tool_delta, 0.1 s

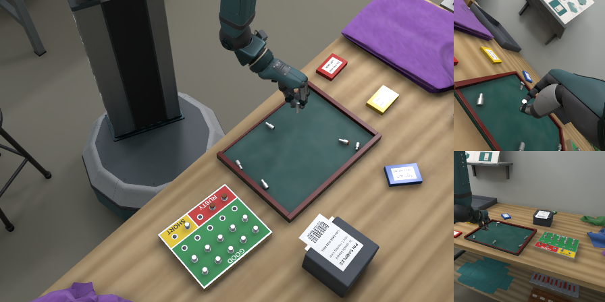R 163 1057 809, 26 94 -21, 82 -33 -47, 1, tips 15 34 125, 16 57 125, 7 44 66. Camera 1133, -1 84 54, 100 1 0

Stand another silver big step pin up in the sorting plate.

R489507498504521536499t501506498i501494498m500500500
